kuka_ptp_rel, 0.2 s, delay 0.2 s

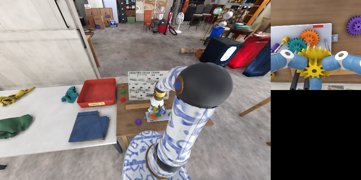R joints 5 8 -4 134 2 38 -68, 366 -48 162, 0 1 -100, 54 84 1, 24, tips 0 -22 132, 15 9 132, -17 10 132. Torso joints 595. Base. Camera 18 142 779, 68 -8 -73, -11 -99 0

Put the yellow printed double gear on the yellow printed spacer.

PTP_REL {A1 3.60, A2 3.42, A3 -0.52, A4 -1.29, A5 1.48, A6 -1.94, A7 -5.03}
GRIP(8.6)
SET_middle({middle_x -0.3, middle_y -1.5, middle_z -0.7})
